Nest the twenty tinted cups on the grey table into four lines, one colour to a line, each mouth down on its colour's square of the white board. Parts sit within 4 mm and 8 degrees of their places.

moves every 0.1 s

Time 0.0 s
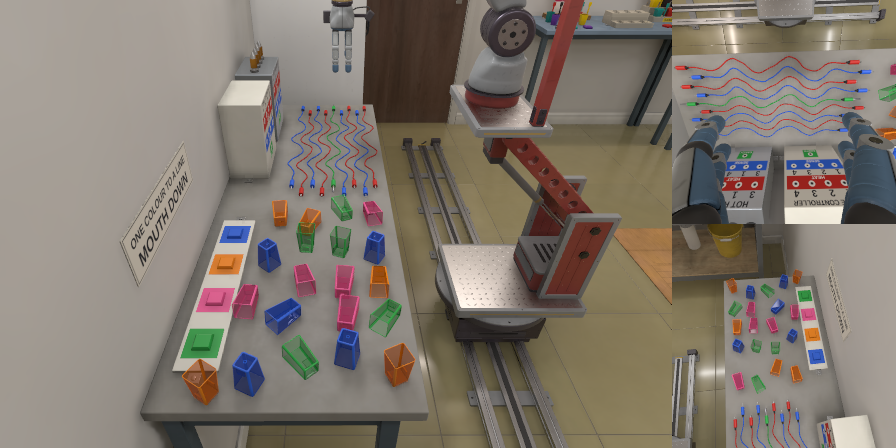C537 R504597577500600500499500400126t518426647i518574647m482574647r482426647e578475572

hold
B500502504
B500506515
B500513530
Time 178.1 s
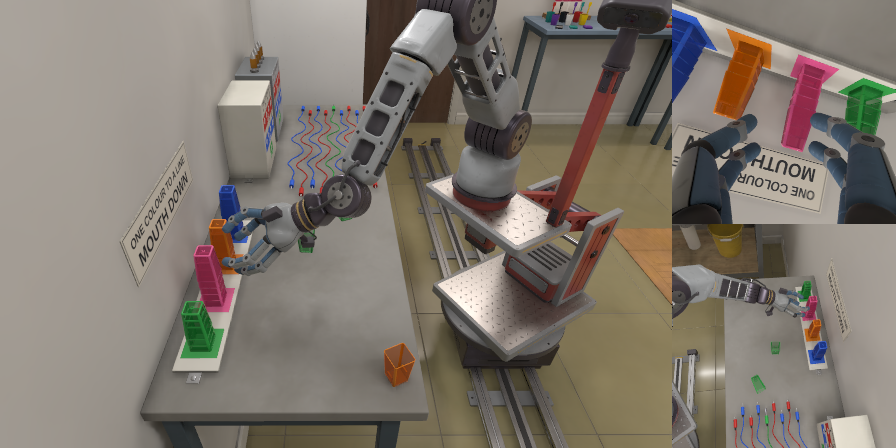C537 R449638410415552503517533407059t519463647i518538647m482537647r482463647e551538454

R513497512518494479500
R513497512518494480500
R513500512519494480500
R514500513519494479500
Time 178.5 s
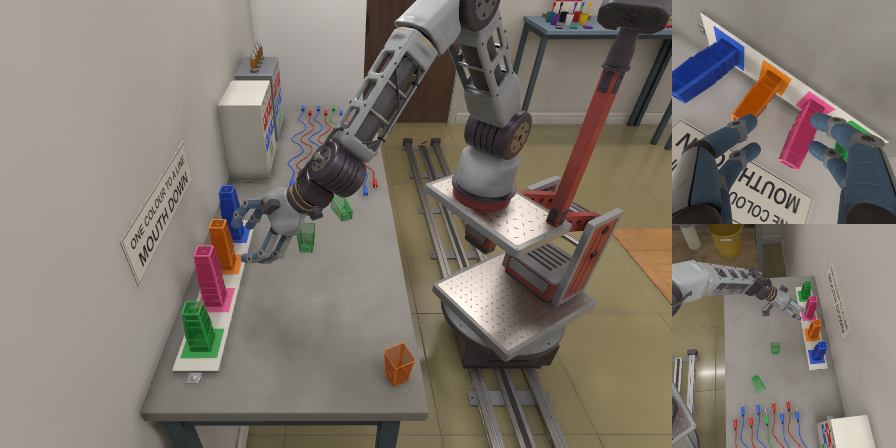C537 R455638416432572512536548420059t519463647i518538647m482537647r482463647e553534458

R516501514521493476500
R518501516523492473500
R519503517525491470500
R520504519527491469500
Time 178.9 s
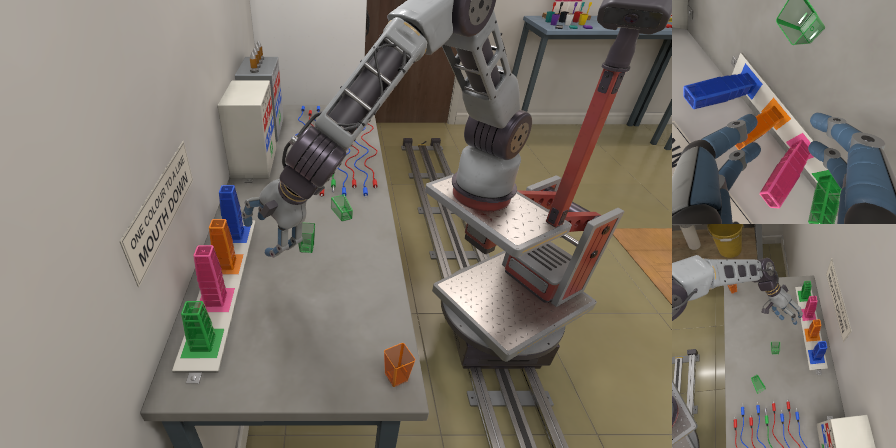C537 R463638423460586532563551442059t519463647i518538647m482537647r482463647e550537456

R520505520529490468500
R521506520529490468500
R520508520529491468500
R519510519530491468500
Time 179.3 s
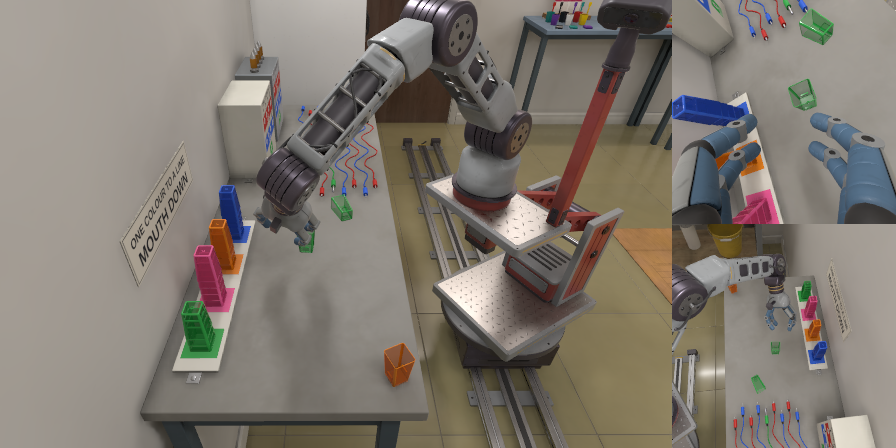C537 R472640432492578562590533471059t519463647i518538647m482537647r482463647e541548448

R516512518527491471500
R514513515523492475500
R509513512517495482500
R505514508511497489500
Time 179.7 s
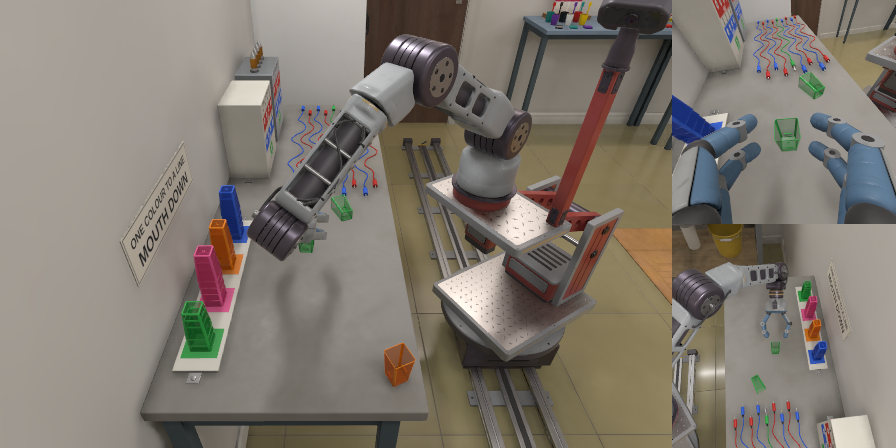C537 R479645439508553584599504488059t519463647i518538647m482537647r482463647e534563440

R502509505506498495500
hold
hold
hold
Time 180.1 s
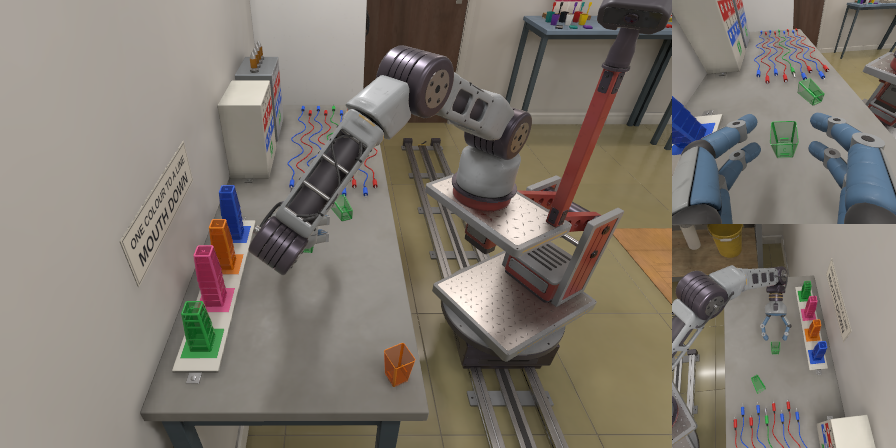C537 R479647440509548587599500489059t519463647i518538647m482537647r482463647e533566439

R500506502t500503500i500497500m500497500r500503500
R500513504501500500500t500505500i500495500m500495500r500505500
R500520507t500505500i500495500m500495500r500505500
R501523509500499500500t500506500i500495500m500495500r500505500
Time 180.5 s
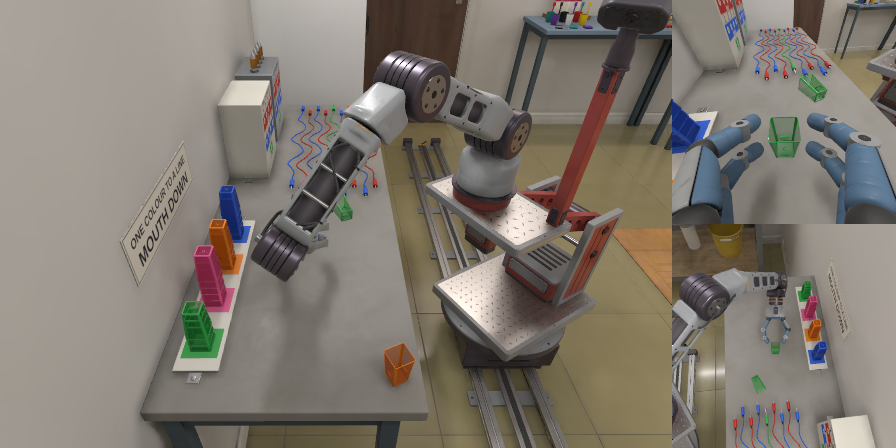C537 R479653442509548587599500489050t519468647i518533647m482533647r482468647e532568439

R501523509t500506500i500494500m500495500r500505500
R501520507t500506500i500494500m500495500r500505500
R500514506t500506500i500494500m500495500r500505500
R500509504t500506500i500494500m500495500r500505500
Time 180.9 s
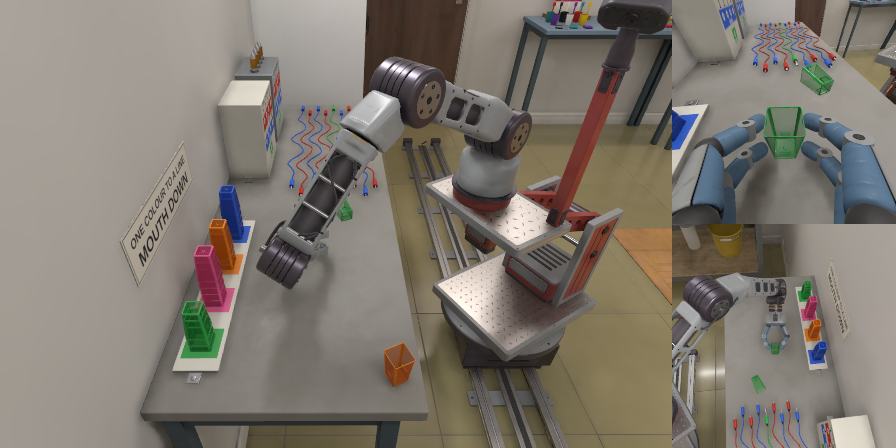C537 R480660445509548587600500490039t519474647i518528647m482528647r482473647e530570438

R500505502t500501500i500499500m500494500r500505500
Rm500495500r500505500
Rm500499500r500505500
Rt500505499i500495499m500497499r500503499
Rt500508498i500490498m500492498r500507498
hold
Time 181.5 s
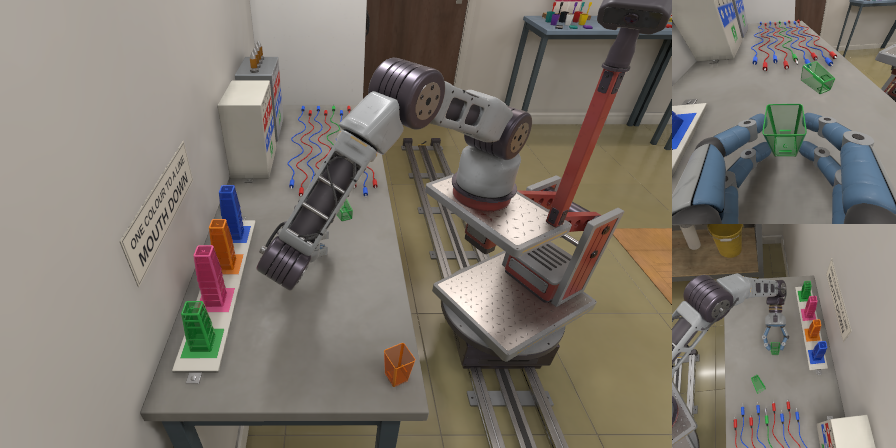C537 R480661445509548587600500490037t519475647i518528647m482525647r482477647e530571438

Rm500492498
hold
R500499500
R500493499499501504500
R500487498496502509500
R499485495492504516500
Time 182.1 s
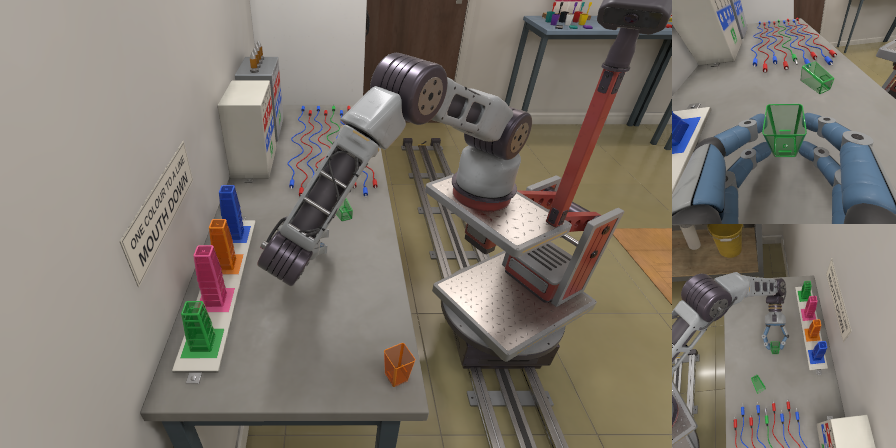C537 R480658445507551586599506489035t519476647i518527647m482524647r482477647e531567439

R498487493488507523500
R498489489483510530500
R497490485479513535500
R497493483476516536500
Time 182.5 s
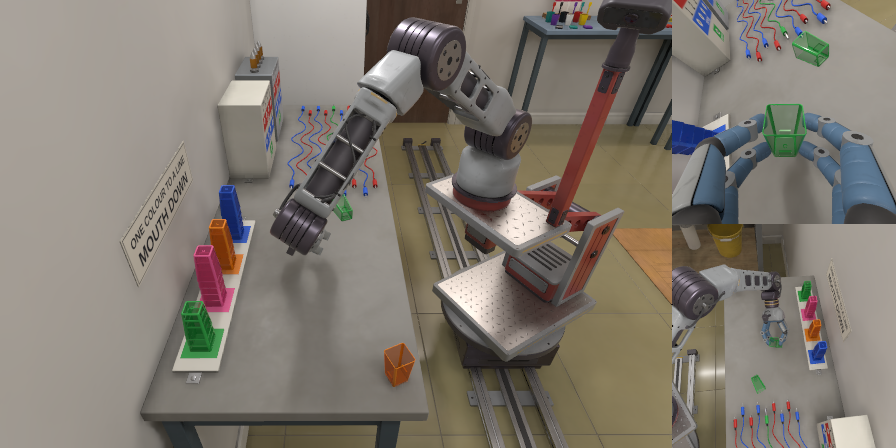C537 R478654440492569572586541470035t519476647i518527647m482524647r482477647e539553445

R496496484473519534500
R496499484471520530500
R496500484470521528500
R496503484468523525500
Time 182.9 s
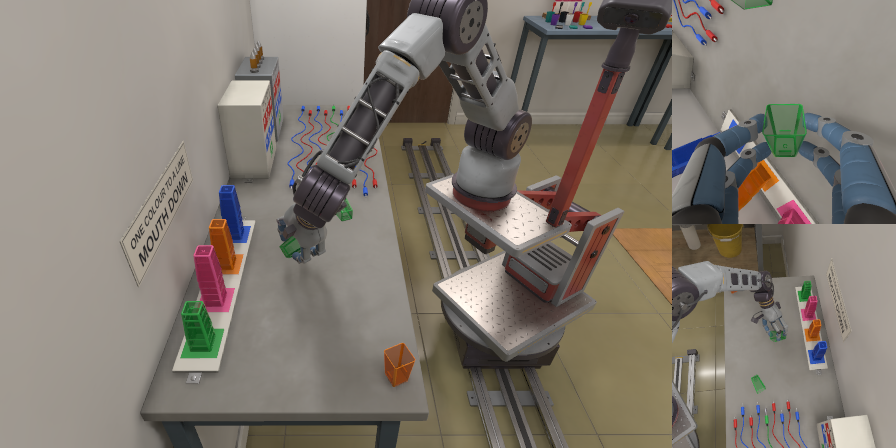C537 R476654432473585546549553431035t519476647i518527647m482524647r482477647e548541452

R496505485466523522500
R496509487466522518500
R497512488468521514500
R497516492474517510500
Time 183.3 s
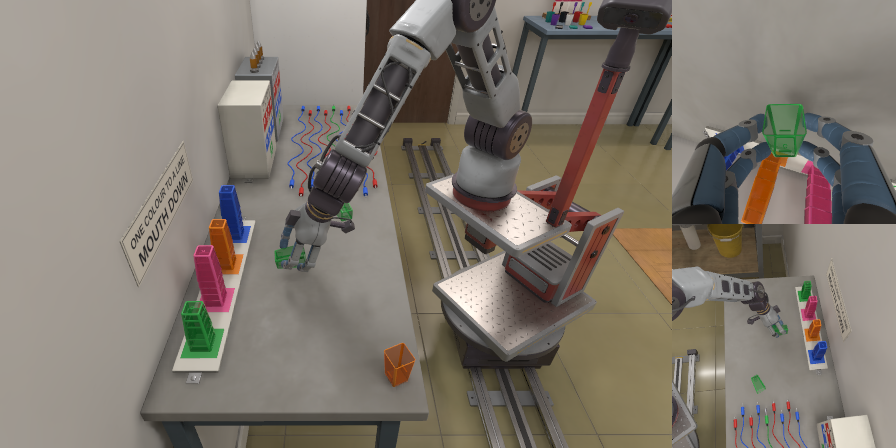C537 R474658426458590515510520403035t519476647i518527647m482524647r482477647e552534459

R498517495481512506500
R500514498490506503500
R500509499496502501500
hold
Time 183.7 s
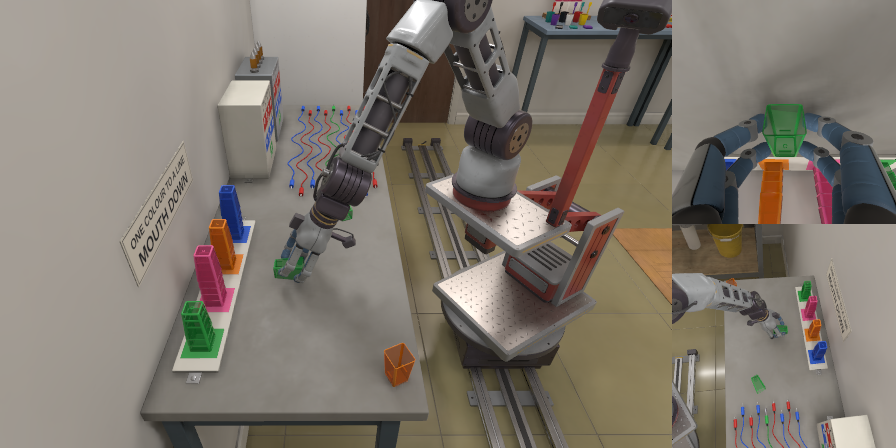C537 R474664424454589504498503400035t519476647i518527647m482524647r482477647e550535459

hold
R500500500
hold
Rt500504498i500494498m500494498r500505498
R500501500t500501500i500498500m500498500r500502500
Rt500499500i500501500m500501500r500499500
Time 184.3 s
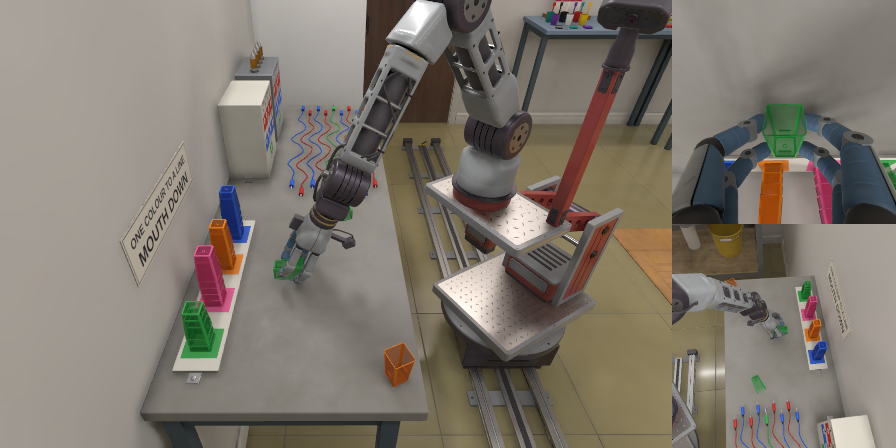C537 R473664424454589503498503400036t519475647i518527647m482524647r482477647e550535459

R500501500
Rt500499500i500501500m500501500r500499500
Rt500499500i500501500m500501500r500499500
Rt500497500i500503500m500503500r500497500
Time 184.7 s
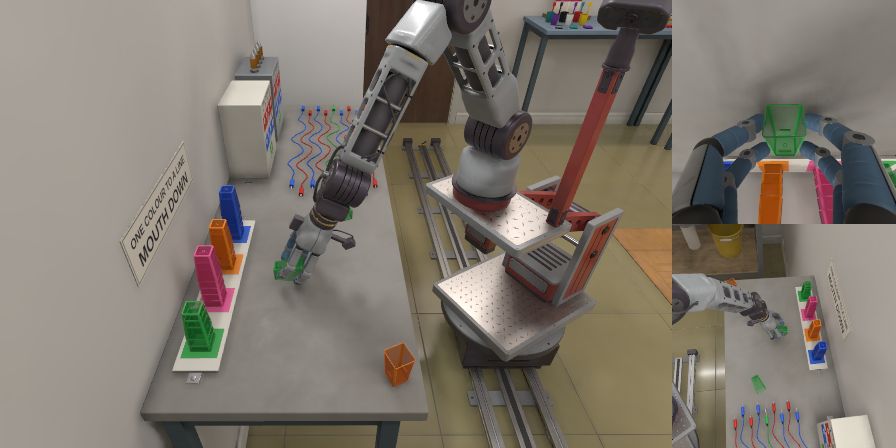C537 R473664424454589503498503400040t519473647i518529647m482526647r482475647e550535459

Rt500494500i500506500m500506500r500493500
Rt500492500i500508500m500509500r500490500
Rt500492499i500508499m500509499r500490499
Ri500505499
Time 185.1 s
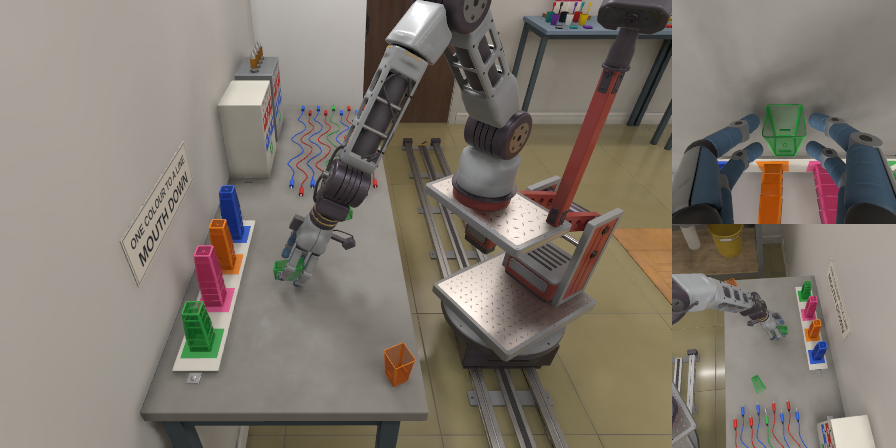C537 R473664424454589503498503400057t519464647i518537647m482535647r482465647e550535459

R501496500i500502500r500496500
R502492500
R501489500500500497500i500499500
R500488500500500494500
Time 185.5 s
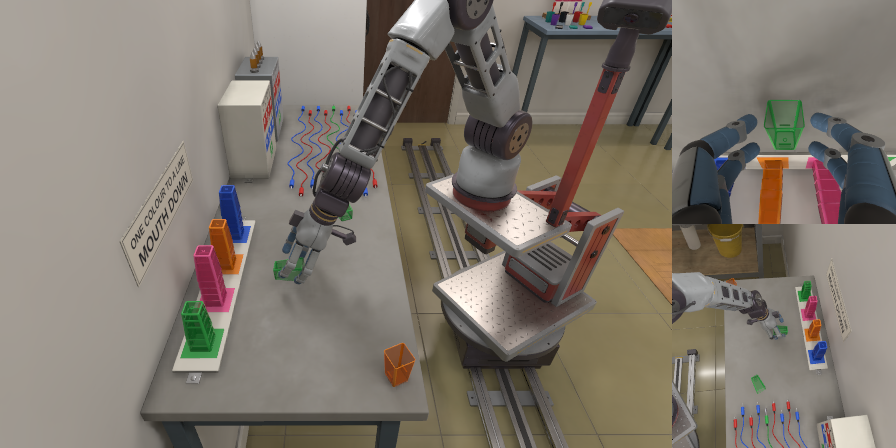C537 R474661424455589503498503400059t519463646i518538647m482537646r482462647e551534460

R498487501500500489500
R496488500500500484500
R492490500500501478500
R491491498499500472500
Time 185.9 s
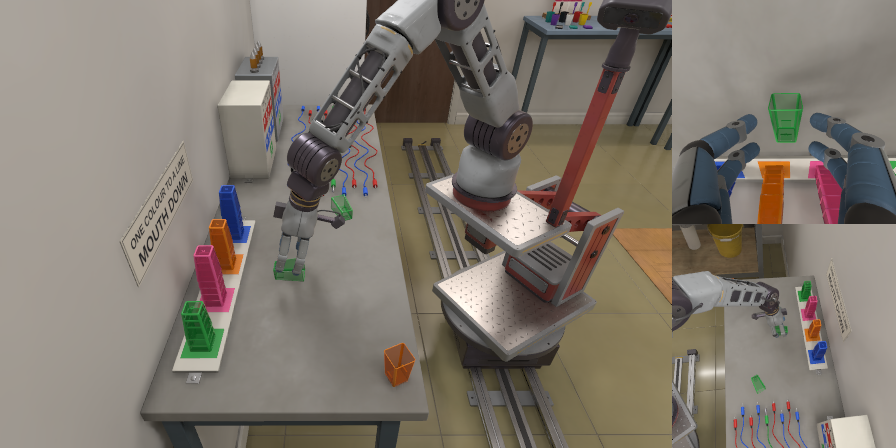C537 R472656424481598504498504400058t519463646i518537647m482537646r482462647e548535463

R489492498498500468500
R489494498498500466500
R489497499498500469500
R491499499498500473500
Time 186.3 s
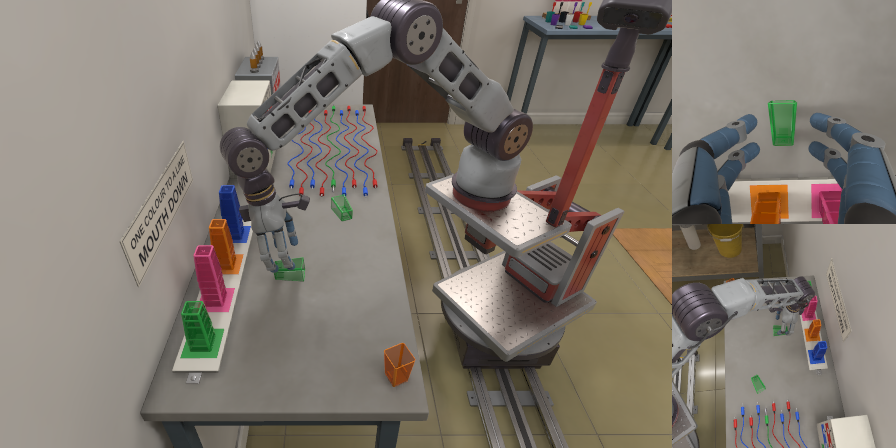C537 R469654423526597501499501400058t519463646i518537647m482537646r482462647e531549463

R494501500499500479500
R496504500500500485500
R499503501500500492500
R500502501
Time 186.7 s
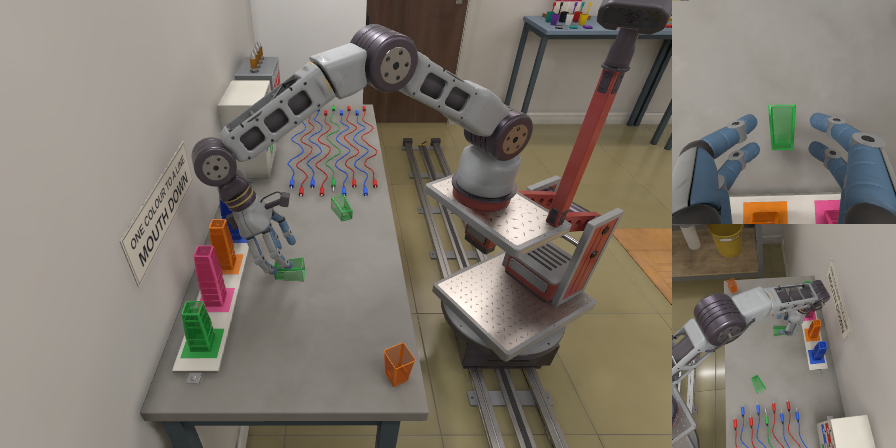C537 R468654423543590500499500400058t519463646i518537647m482537646r482462647e521562462

hold
hold
hold
hold
R500506501t500502501i500498500m500498501r500502500
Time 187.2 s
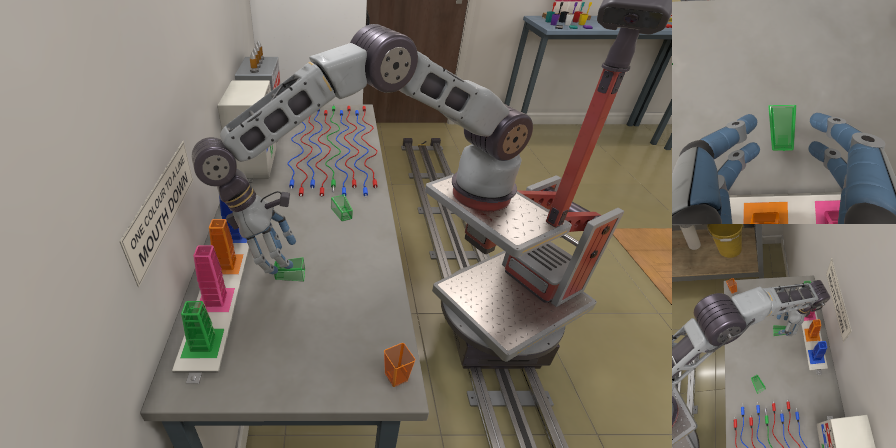C537 R468654424543590500499500400058t519463646i518537647m482537646r482462647e520562462

R500511501500501499500t500505501i500495500m500495501r500505500
R501516501500502499500t500505500m500495500r500505500
R503517501t500505500i500495500m500495500r500505500
R503516501t500506500i500495500m500495500r500505500
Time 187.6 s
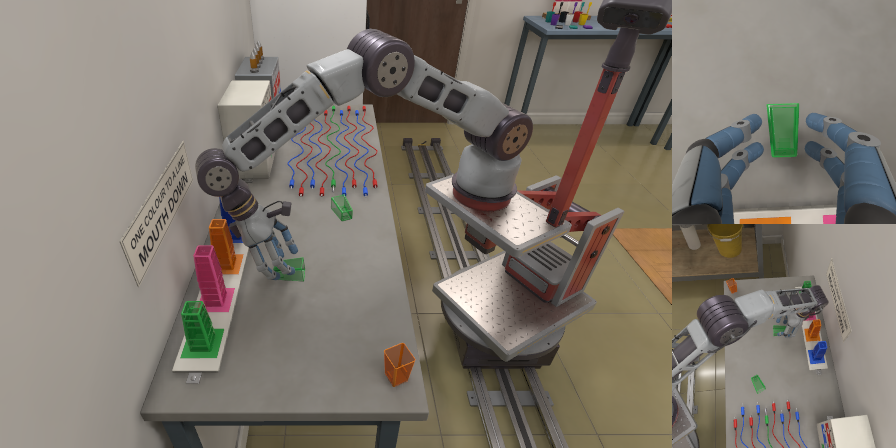C537 R469661424544590499497500400047t519469647i518532647m482532647r482467647e519564461

R502514500i500495500m500495500r500505500
R502511500t500506500i500495500m500495500r500506500
R502507500t500506500i500495500m500495500r500506500
R501503500t500506500i500495500m500495500r500506500
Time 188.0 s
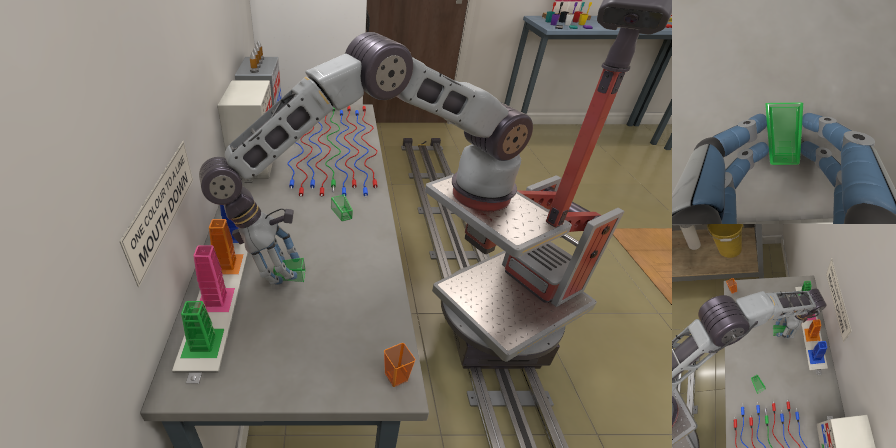C537 R470665424544590499497500400036t519475647i518527647m482526647r482474647e519565461

Rt500501500i500499500m500495500r500506500
Rm500495500r500506500
Rm500499500r500506500
R500501500t500506498i500494498m500495498r500505498
Rt500508498i500491498m500492498r500507498
Rr500506497
Rm500492498
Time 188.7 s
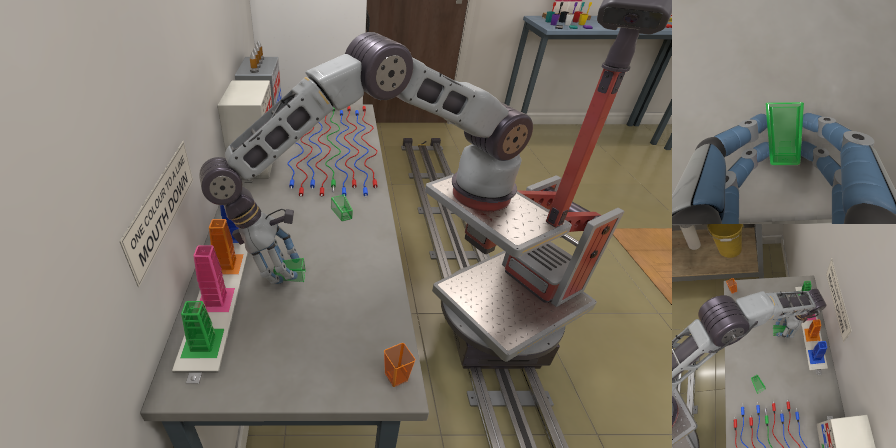C537 R470665424544590499497500400034t519476647i518527647m482524647r482478647e519565461

R500499500
R500492499500500502500
R499483498500500504500
R497472494500500509500
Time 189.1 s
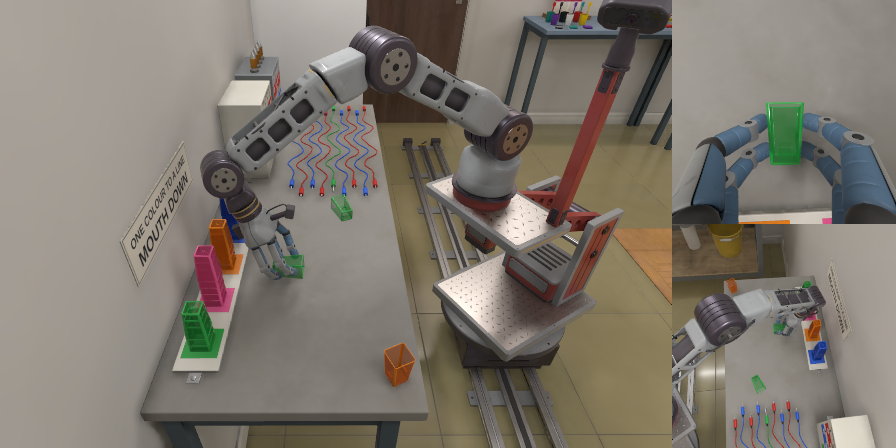C537 R470662424542591499497500400034t519477647i518527647m482524647r482478646e520563461

R493464488501500514500
R487457479501499523500
R482458471501499530500
R479461465501499534500
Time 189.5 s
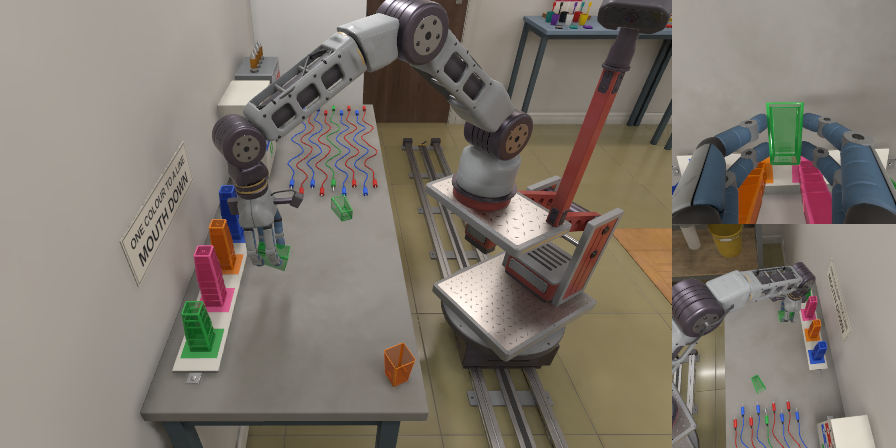C537 R462643414506600501498501400034t519477647i518527647m482524647r482478646e532549460

R476468462501500536500
R475474461500500537500
R475479460500499537500
R475484461501499535500
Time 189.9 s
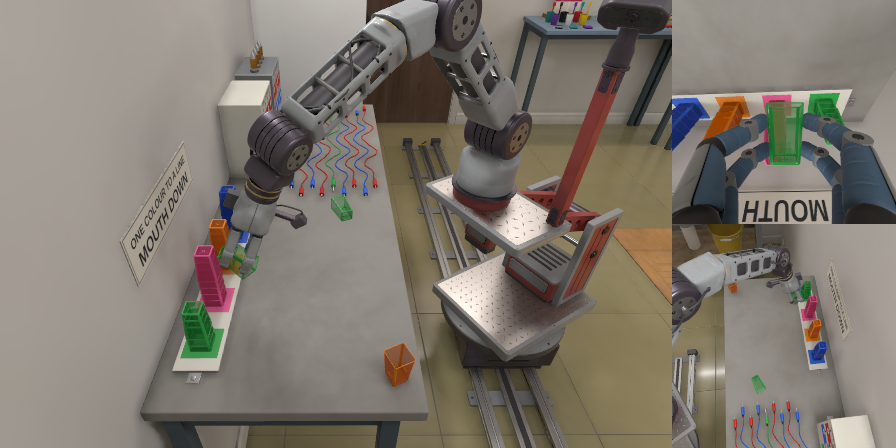C537 R450633397455589502498501400034t519477647i518527647m482524647r482478646e545541454

R477488463501499533500
R478493467500500531500
R480496469500500530500
R482500473501499528500
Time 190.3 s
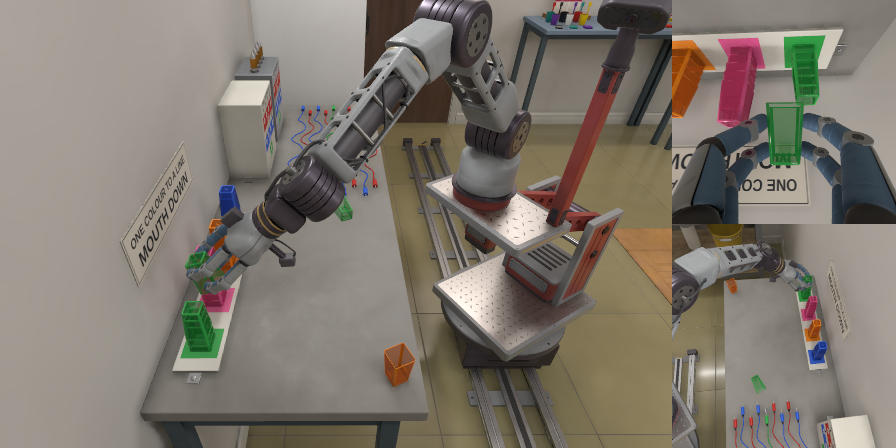C537 R440628384422562502499502400034t519477647i518527647m482524647r482478646e548546445

R484502476501499526500
R488507483500500521500
R493511490500500515500
R497508496500500508500
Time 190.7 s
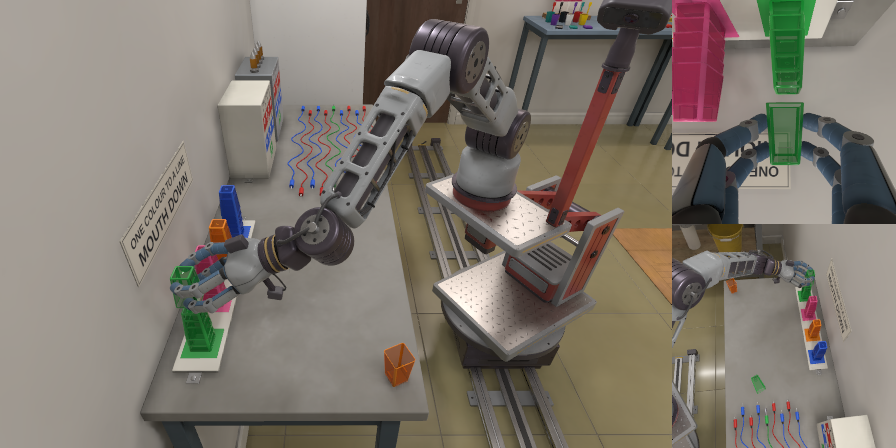C537 R436630377409541502499502400034t519477647i518527647m482524647r482478646e546554437

R499504499
hold
hold
R500505499500500499500
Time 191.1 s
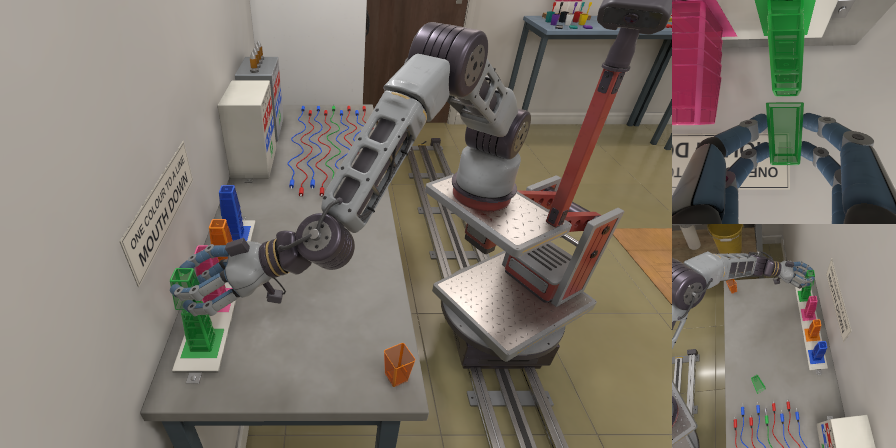C537 R436631377408539502499502400034t519477647i518527647m482524647r482478646e546555436

R501511498501500498500
R501520499501500498500
R501525500
R500527500
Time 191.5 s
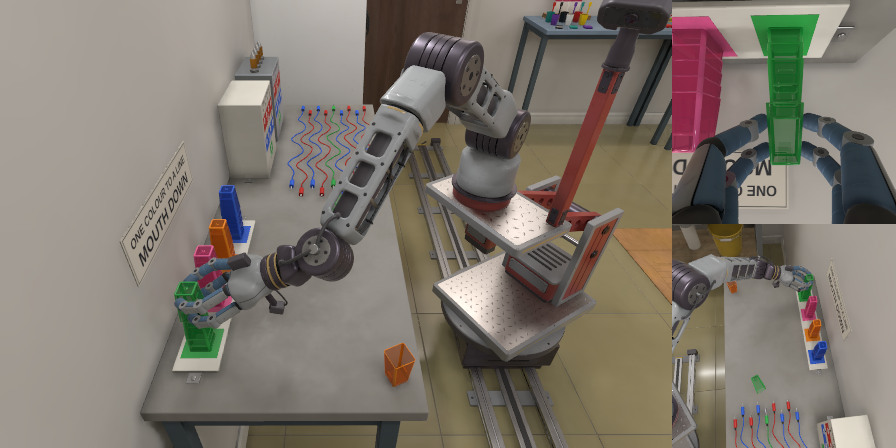C537 R436640377409541502499503400034t519477647i518527647m482524647r482478646e544559434

R500523500
R500517500
R500510500
hold
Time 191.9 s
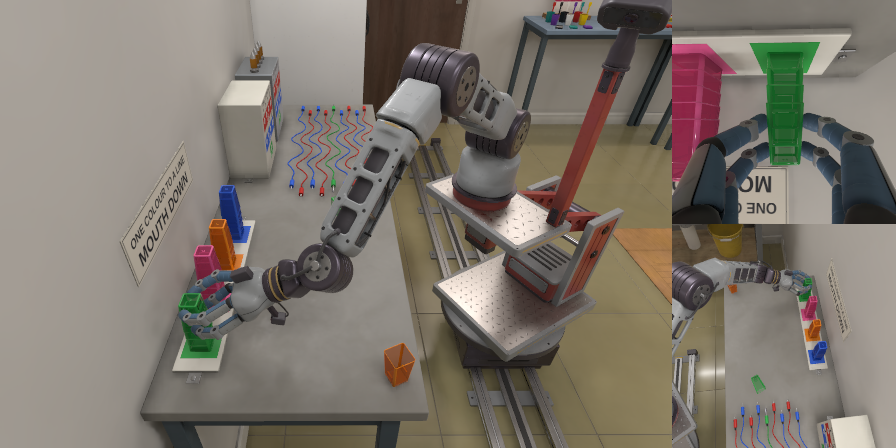C537 R436646377409540502499503400034t519477647i518527647m482524647r482478646e543563432

R500502500
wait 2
Rt500504499i500494498m500494498r500505499
R500501500t500501500i500498500m500498500r500502500
Rt500499500i500501500m500501500r500499500
hold
Rt500499500i500501500m500501500r500499500
R500501500i500501500m500501500r500499500
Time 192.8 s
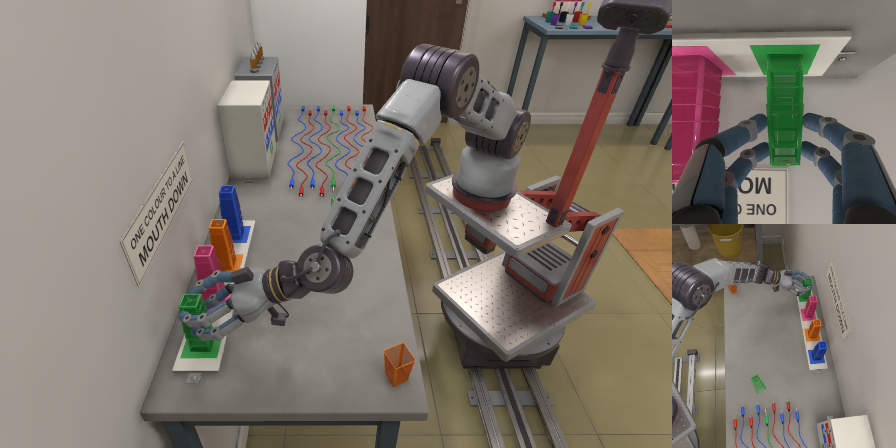C537 R436646377409541502499503400038t519475647i518528647m482525647r482476646e543563432

Rt500497500i500503500m500503500r500497500
Rt500493500i500506500m500506500r500493500
Rt500491500i500509500m500509500r500490500
Rt500491500i500509500m500510500r500489500
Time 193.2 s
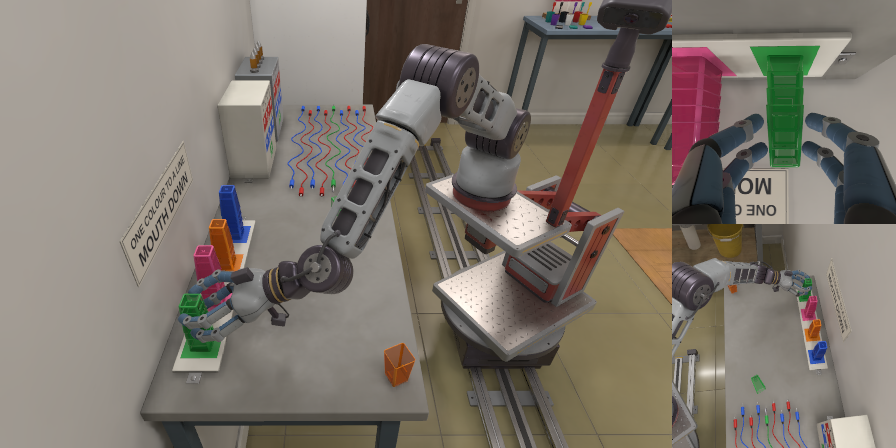C537 R436647377409541502499503400049t519469647i518533647m482530647r482470647e542563432

Ri500505500
R501497500m500504500
R503493500i500499500
R509488500498501497500
